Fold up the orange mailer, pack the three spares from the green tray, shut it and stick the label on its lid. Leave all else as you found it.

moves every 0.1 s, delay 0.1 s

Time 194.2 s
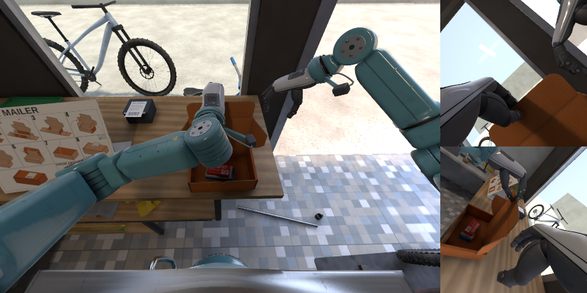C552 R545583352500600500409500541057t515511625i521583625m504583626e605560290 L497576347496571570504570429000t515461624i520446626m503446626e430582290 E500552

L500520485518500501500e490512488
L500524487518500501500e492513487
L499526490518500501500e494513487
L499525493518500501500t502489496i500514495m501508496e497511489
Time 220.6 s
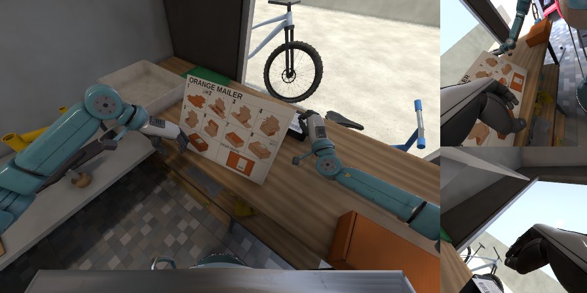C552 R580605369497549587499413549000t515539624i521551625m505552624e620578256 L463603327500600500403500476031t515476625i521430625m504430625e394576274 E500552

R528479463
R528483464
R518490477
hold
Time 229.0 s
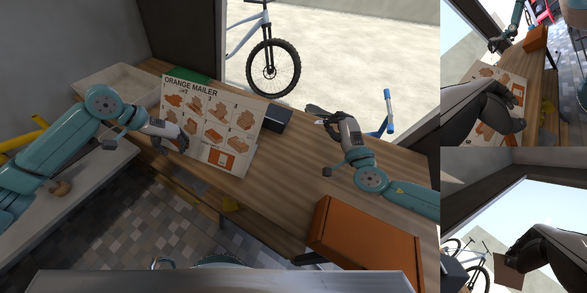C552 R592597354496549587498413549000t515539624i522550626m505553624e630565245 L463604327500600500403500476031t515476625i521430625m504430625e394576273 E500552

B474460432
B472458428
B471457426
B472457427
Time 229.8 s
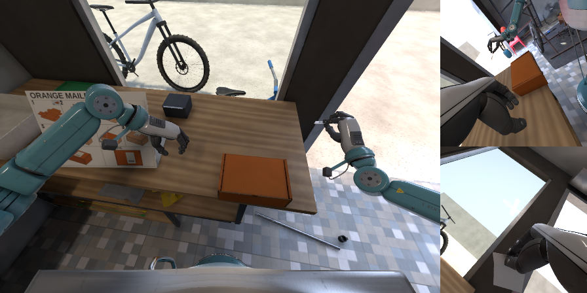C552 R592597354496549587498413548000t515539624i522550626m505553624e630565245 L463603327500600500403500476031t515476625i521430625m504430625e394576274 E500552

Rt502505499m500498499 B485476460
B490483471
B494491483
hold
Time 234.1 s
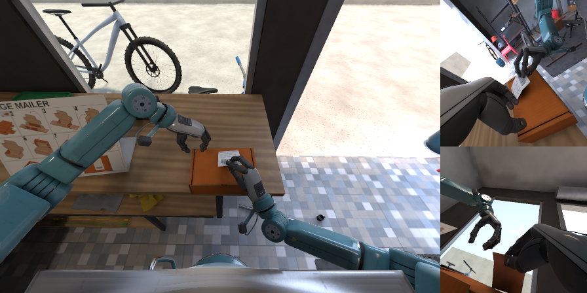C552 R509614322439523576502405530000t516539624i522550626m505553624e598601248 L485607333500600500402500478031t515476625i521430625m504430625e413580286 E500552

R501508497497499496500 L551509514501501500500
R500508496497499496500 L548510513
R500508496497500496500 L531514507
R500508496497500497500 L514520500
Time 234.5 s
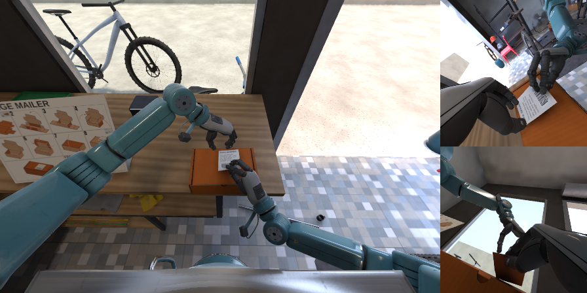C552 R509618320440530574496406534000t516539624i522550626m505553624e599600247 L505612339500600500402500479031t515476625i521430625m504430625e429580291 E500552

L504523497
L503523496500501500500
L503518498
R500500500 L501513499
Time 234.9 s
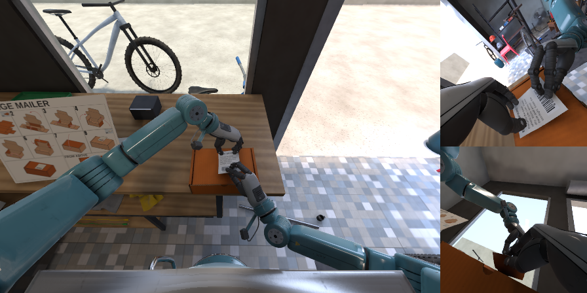C552 R509620319441533574494407536000t516539624i522550626m505553624e599600247 L508621338499600500402499480031t515476625i521430625m504430625e431583289 E500552

L500510500
L500508500
L500505500
Rt500506498i499495498m500501501
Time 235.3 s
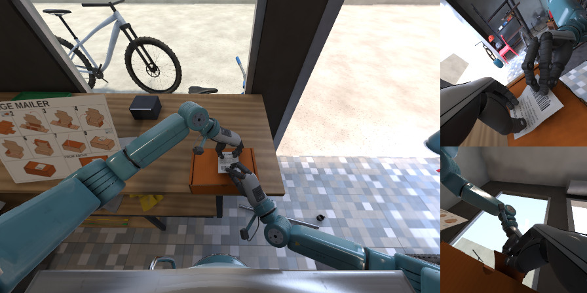C552 R509620319441533574494407536000t516539625i522551626m505552623e599600247 L508624338500600500402500480030t515476624i521431625m504431625e432584289 E500552

L499504500
hold
Li501499500m499499501
Rt500503499i500497499 Lm499498501
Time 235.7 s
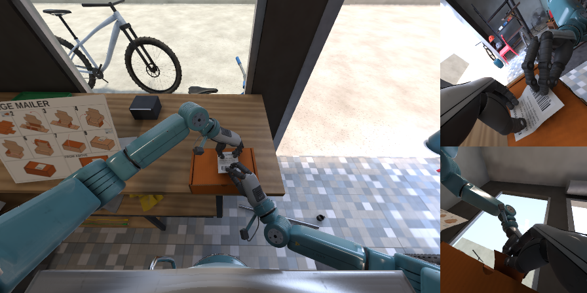C552 R509620319441532574494407536000t516539624i522551626m505553624e599600247 L508624338500600500402500480030t515476624i521431625m504431625e432584289 E500552

Rt500499500i500499500
Ri500501500m500501500
Rt500498500i500502500m500502500 Lm500498501
Rt500498500i500506501m500503500
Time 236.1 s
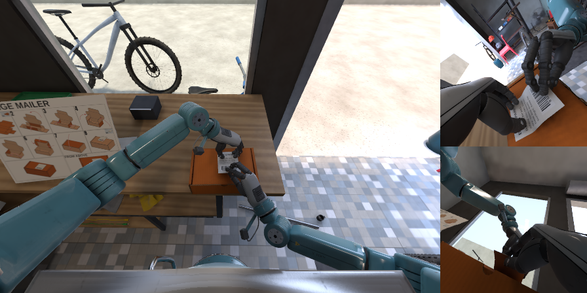C552 R509620319441532574494407536000t516538625i522551626m505553624e599600247 L508624338500600500402500480031t515476624i522430625m504431625e432584289 E500552

Rt500498500i500505500m500503500
Rt500495500i500508499m500505501 Li499499501m500497501
Rt500494500i500506499 Lt499501500
Rt499494500i500508500m500504501
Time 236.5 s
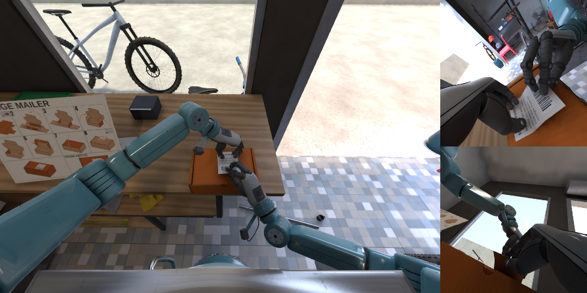C552 R509620319441532574494407536007t516534625i521553626m505558625e599600247 L508624338500600500402500480031t515476624i521430626m504431625e432584289 E500552

Ri500506500
Lt501500500
Rt499499499 Li500499500
Rt499500499
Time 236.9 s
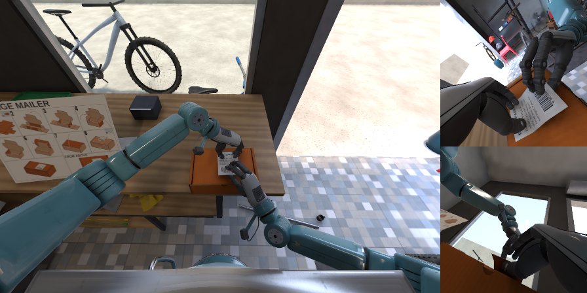C552 R509620319441533574494407536016t516529625i521560625m505560625e599600247 L508624338500600500402500480032t515477624i521430626m504430625e432584289 E500552

R500500500t499501499
R501500499t499502500
R501500498 Lt500499500
R500501498t500502500
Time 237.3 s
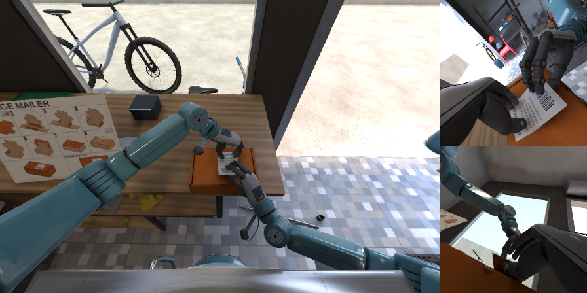C552 R509620319441532574494407536016t515530624i521561625m505560625e599600247 L508624338500600500402500480032t516477624i521430626m504430625e432584289 E500552

R500501498t500502500 Lt499499500
R500500497t501502500
R500500497t501503500
R500500497t502503500 Lt499500500
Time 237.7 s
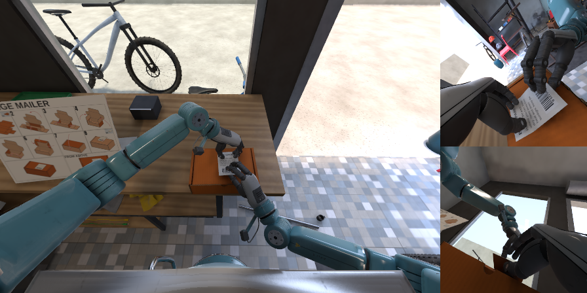C552 R509620318441532574494407536015t513530624i521561625m505560625e599600246 L508624338500600500402500480031t516476624i521430626m504430625e432584289 E500552

R500500496 Li499499500
R500500496t503502500
R500500496 Lt498500500
R501500497t501501500
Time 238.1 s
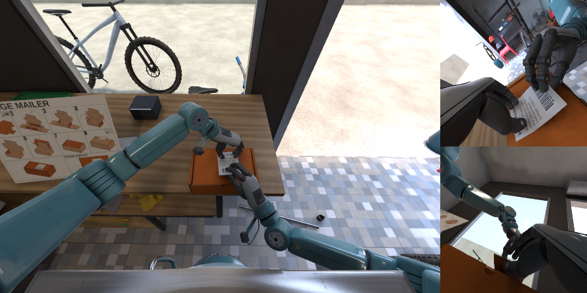C552 R509620317441532574494407536013t515533625i521561625m505560625e600600246 L508624338500600500402500480031t515476624i521430625m504430625e432584289 E500552

R500500497
R500500498t499500500 Li500499500m501498502
hold
Li501500500
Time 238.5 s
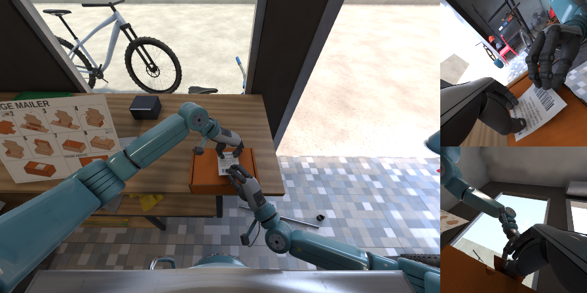C552 R509620316441533574494407536012t515533624i521561625m505560625e600600245 L508624338500600500402500480031t515476624i520429625m504430625e432584289 E500552

Lm500498501
hold
R500500500 Lt501500500
R500500498
R500500497 Lm499498501
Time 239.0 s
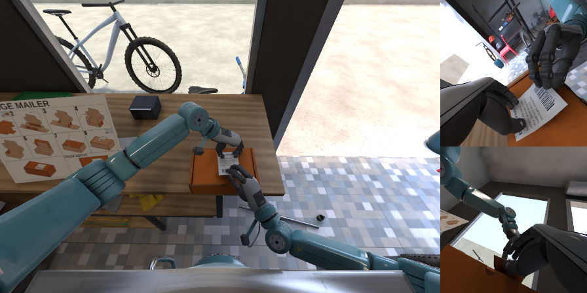C552 R509620316441532574494407536012t515533624i521561625m505560625e600600245 L508624338500600501402500480031t514476624i521429625m505430625e432584289 E500552

R500500494
R501499491 L499503499t501501500i500501500
R507496481 L498497498
R514493473 L498491495m500498501
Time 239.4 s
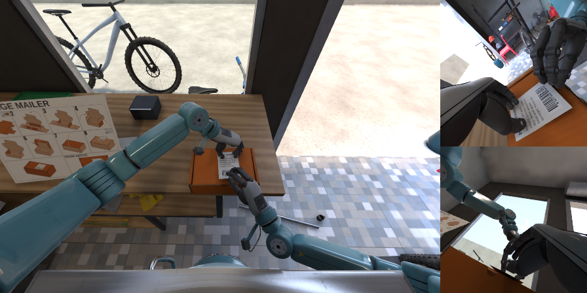C552 R510619311441533574494407536012t515533624i521561625m505560625e602599242 L508624338500600500402500480032t515477624i521430625m504429626e431584288 E500552

R526491480 L499490485
R535489493 L500494476m500501499
R539488502 L501503479t500499500
R540488503 L500509488
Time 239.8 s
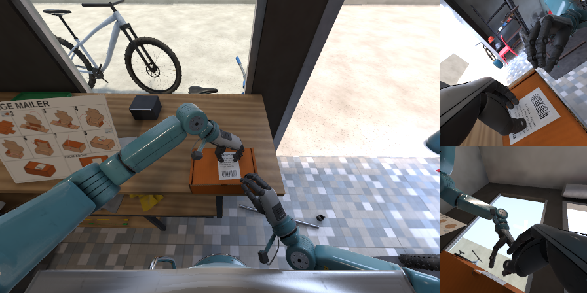C552 R524615306441533573494407536012t515533624i521561625m505560625e614591239 L508621330500600500402500480032t515477624i521430625m504429625e428586286 E500552

R541487503 L500510495
R540488503 L500508499
R540488503 L500505500
R537489502 L500502500
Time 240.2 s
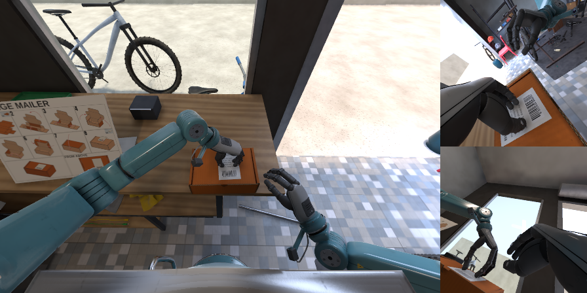C552 R541609307440533573494407536012t515533624i521561625m505560625e625577238 L508624329500600500402500480030t515476624i521431625m504430625e428587285 E500552

R523493501 L500496498i500499500
R508498501 L500490495
L500489487
R500500500 L500494479
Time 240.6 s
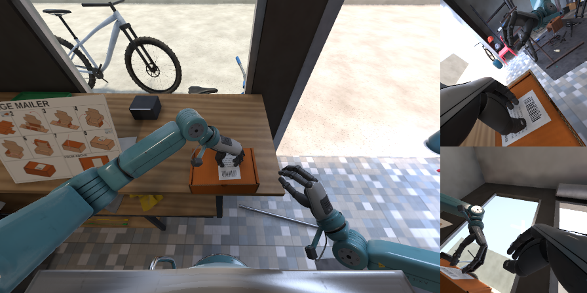C552 R547607308440533573494407536012t515533624i521561625m505560625e628573238 L508621326500600500402500480031t515476624i521430625m504430625e427587285 E500552

L500503481
R500500500 L500509489
L500510495
L500509498
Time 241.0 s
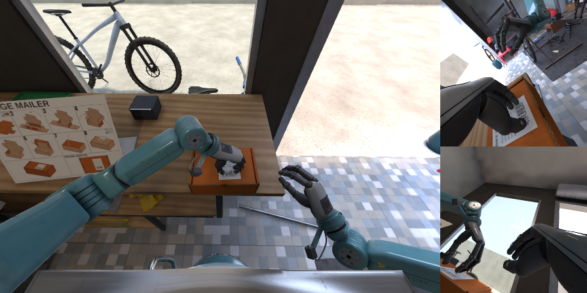C552 R547607308441533574494407536012t515533624i521561625m505560625e628573238 L508624321500600500402500480031t515476624i521430625m504430625e425590282 E500552

L500505500
hold
hold
Rt500496500i500504500m500504500 L500493500
Rt500497500i500503500m500503500 L497483500t500503500i499497500m501497501
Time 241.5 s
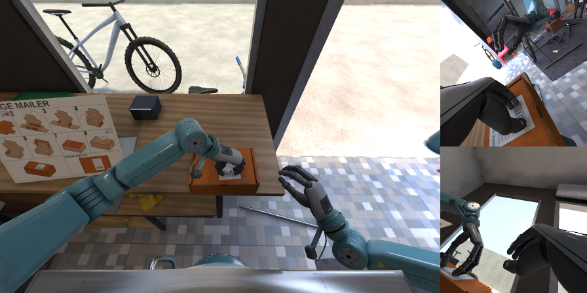C552 R547607308441533574494407536012t515533624i521561625m505561625e628573238 L508624321500600500402500480031t515476624i521430625m504430625e425590282 E500552

Rt500493500i500507500m500507500 L485468499t500504500i500496500m500496500
Rt500498500i500502500m500502500 L470460496t500503500i500498500m500498500
Rt500493500i500506500m500506500 L454467493t500506500i500495500m500495500
Rt500498500i500502500m500502500 L443479490t500502500i500498500m500498500
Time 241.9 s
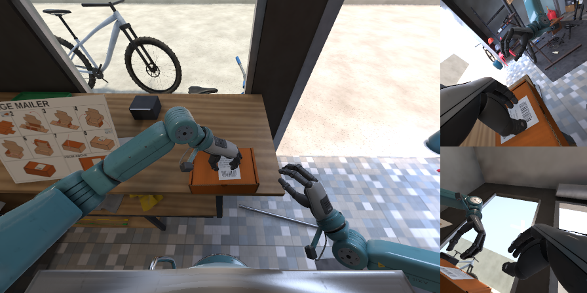C552 R547607308441532574494407536023t515528624i521566625m504566625e628573238 L500611319500600501402500480038t515479624i521427625m504427625e415585282 E500552

Rt500493500i500507500m500507500 L438487488t500507500i500493500m500493500
Rt500498500i500501500m500502500 L437489488t500502500i500498500m500498500
Rt500493500i500506500m500506500 L437489488t500507500i500494500m500494500
Rt500492500i500508500m500508500 L441489489t500507500i500493500m500493500
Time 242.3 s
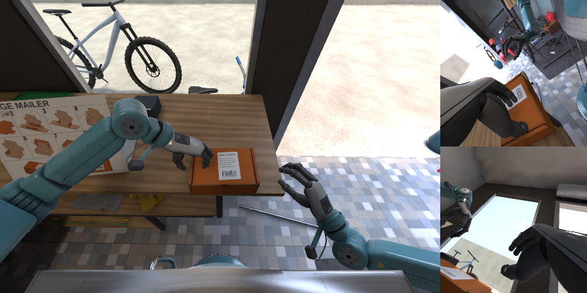C552 R547607308441532574494407536033t515523624i521571625m504571625e628573238 L474605314500600501402500480048t515485624i521422625m504421625e393579270 E500552

L463493493
L486498497
hold
L500500501
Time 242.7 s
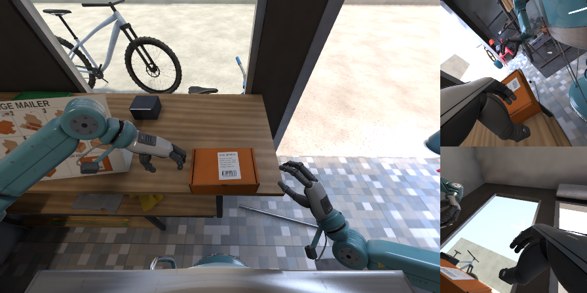C552 R547607308441533574494407536049t515515624i521579625m504579625e628573238 L461603312500600500402500480061t515491624i521415625m504415625e386575264 E500552

hold
hold
hold
hold
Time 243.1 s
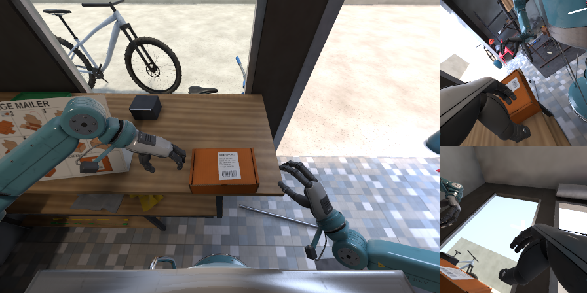C552 R547607308441533574494407536049t515515624i521579625m504579625e628573238 L461602312500600500402500480061t515491624i521415625m504415625e386575265 E500552

hold
hold
hold
hold
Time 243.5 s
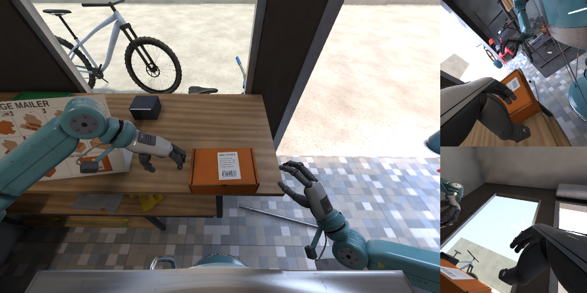C552 R547607308441533574494407536049t515515624i521579625m504579625e628573238 L461602312500600500402500480061t515491624i521415625m504415625e386575265 E500552

hold
hold
hold
hold
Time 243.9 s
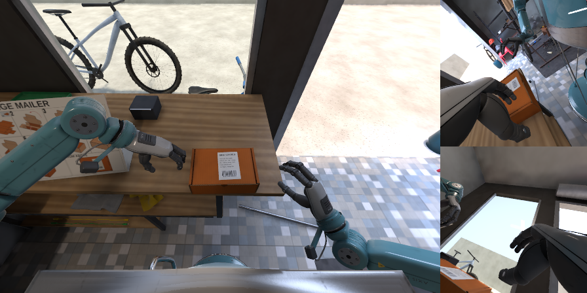C552 R547607308441533574494407536049t515515624i521579625m504579625e628573238 L461602312500600500402500480061t515491624i521415625m504415625e386575265 E500552

done
